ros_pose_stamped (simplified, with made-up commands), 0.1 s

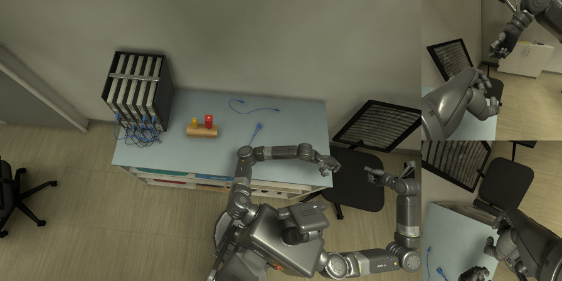R 577 -234 212, 16 83 -54, 37 -55 -75, 11, tips 18 29 106, 18 65 108, 6 44 74, -10 40 67, -21 39 60. L 474 -118 172, -30 -63 -71, -80 57 -17, 12, tips 17 -28 106, 18 -66 107, 6 -44 74, -10 -41 66, -21 -40 59. Base. Camera -91 288 1354, 30 19 -93, 54 -84 1
right_pose: {position: {x: 0.5772, y: -0.2340, z: 0.2118}, orientation: {x: -0.867, y: -0.130, z: -0.158, w: 0.455}}
right_gripper: {position: 0.0109}
right_thumb: {thumb_x: 0.0176, thumb_y: 0.0286, thumb_z: 0.1063}
right_index: {index_x: 0.0177, index_y: 0.0654, index_z: 0.1076}
right_middle: {middle_x: 0.0062, middle_y: 0.0436, middle_z: 0.0740}
right_ring: {ring_x: -0.0096, ring_y: 0.0401, ring_z: 0.0667}
right_little: {little_x: -0.0215, little_y: 0.0388, little_z: 0.0597}
left_pose: {position: {x: 0.4742, y: -0.1175, z: 0.1717}, orientation: {x: 0.395, y: -0.837, z: 0.239, w: 0.295}}
left_gripper: {position: 0.0122}
left_thumb: {thumb_x: 0.0171, thumb_y: -0.0277, thumb_z: 0.1060}
left_index: {index_x: 0.0177, index_y: -0.0663, index_z: 0.1074}
left_middle: {middle_x: 0.0063, middle_y: -0.0436, middle_z: 0.0743}
left_ring: {ring_x: -0.0097, ring_y: -0.0407, ring_z: 0.0656}
left_little: {little_x: -0.0213, little_y: -0.0396, little_z: 0.0591}
base: {forward: 0.0000, left: 0.0000, turn_left: 0.000}

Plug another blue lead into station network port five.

right_pose: {position: {x: 0.5770, y: -0.2345, z: 0.2119}, orientation: {x: -0.867, y: -0.130, z: -0.158, w: 0.455}}
right_gripper: {position: 0.0113}
right_thumb: {thumb_x: 0.0176, thumb_y: 0.0285, thumb_z: 0.1063}
right_index: {index_x: 0.0171, index_y: 0.0662, index_z: 0.1075}
right_middle: {middle_x: 0.0062, middle_y: 0.0436, middle_z: 0.0739}
right_ring: {ring_x: -0.0096, ring_y: 0.0401, ring_z: 0.0672}
right_little: {little_x: -0.0206, little_y: 0.0391, little_z: 0.0593}
left_pose: {position: {x: 0.5125, y: -0.0606, z: 0.1560}, orientation: {x: 0.463, y: -0.817, z: 0.221, w: 0.263}}
left_thumb: {thumb_x: 0.0171, thumb_y: -0.0277, thumb_z: 0.1059}
left_index: {index_x: 0.0177, index_y: -0.0663, index_z: 0.1073}
left_middle: {middle_x: 0.0063, middle_y: -0.0436, middle_z: 0.0744}
left_ring: {ring_x: -0.0098, ring_y: -0.0408, ring_z: 0.0650}
left_little: {little_x: -0.0211, little_y: -0.0397, little_z: 0.0586}
base: {forward: 0.0000, left: 0.0001, turn_left: 0.000}
